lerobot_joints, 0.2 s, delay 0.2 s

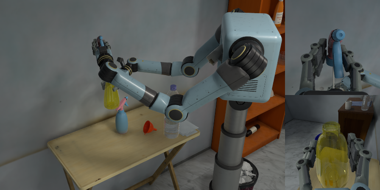R joints 34 5 59 -98 70 -83, 642 -83 366, 39 90 -19, 92 -40 -1, 59. L joints 41 -5 81 81 -63 -54, 647 -4 639, 41 -89 19, -91 -40 10, 25. Torso joints 608. Camera 206 1383 1187, 15 -86 -50, -99 -17 -1
{"right_j1.pos": 33.7, "right_j2.pos": 5.1, "right_j3.pos": 58.5, "right_j4.pos": -97.9, "right_j5.pos": 70.0, "right_j6.pos": -83.4, "right_grip.pos": 57, "left_j1.pos": 41.0, "left_j2.pos": -5.4, "left_j3.pos": 80.7, "left_j4.pos": 81.1, "left_j5.pos": -62.7, "left_j6.pos": -54.2, "left_grip.pos": 24, "t1.pos": 608.4}

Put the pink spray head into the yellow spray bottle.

{"right_j1.pos": 40.0, "right_j2.pos": -3.6, "right_j3.pos": 48.1, "right_j4.pos": -104.5, "right_j5.pos": 67.0, "right_j6.pos": -87.1, "right_grip.pos": 49, "left_j1.pos": 40.4, "left_j2.pos": -5.0, "left_j3.pos": 79.6, "left_j4.pos": 83.0, "left_j5.pos": -59.4, "left_j6.pos": -64.5, "left_grip.pos": 0, "t1.pos": 608.3}
